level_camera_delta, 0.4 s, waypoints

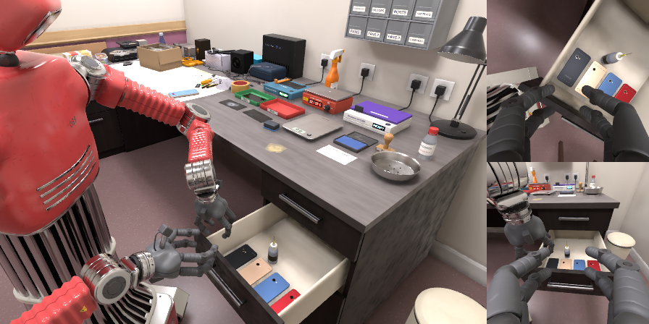R -102 569 526, 67 35 65, 70 0 -72, 54, tips 18 -35 147, 18 35 147, -18 35 146, -18 -35 146. L -80 678 700, 14 98 15, 94 -9 -32, 40, tips 18 28 147, 18 -28 146, -18 -28 146, -18 28 147. Camera 874, 0 52 85, 100 0 0

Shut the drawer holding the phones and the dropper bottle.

R500500500t500500500i500501500m500500500r500500500 L415509460511534499499t500500500i500500500m500500500r500500500
